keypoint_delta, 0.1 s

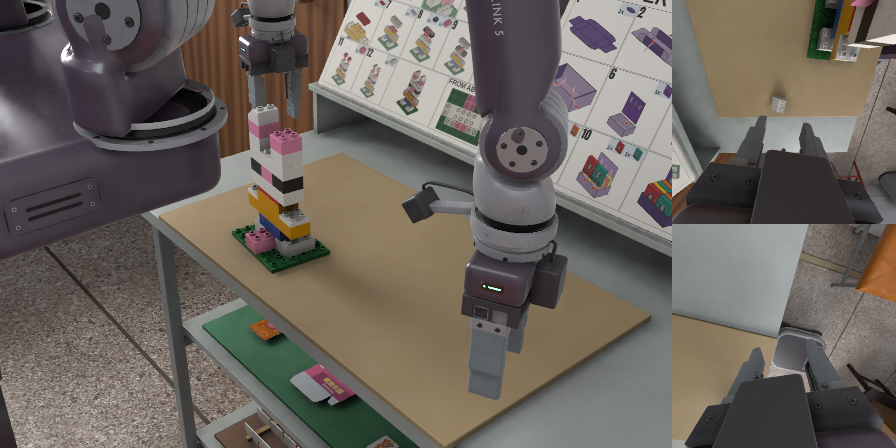R 141 479 586, -1 100 0, -44 0 -90, 60. L -99 494 1219, -1 100 -1, -89 -1 -45, 48. Base. Camera 639, 0 50 87, 100 1 0

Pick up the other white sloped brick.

R500500500 L504547513501500503502499501 B500500500
